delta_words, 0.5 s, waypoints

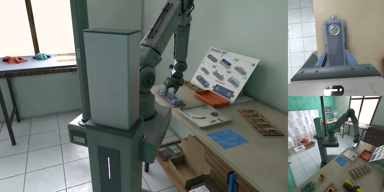R 174 497 1184, -15 93 34, 91 0 41, 56. Base. Camera 533, 1 40 92, 100 -2 0

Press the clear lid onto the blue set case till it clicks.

R left 2 up 6 away 2 tipaway 0 close 10 B500500500
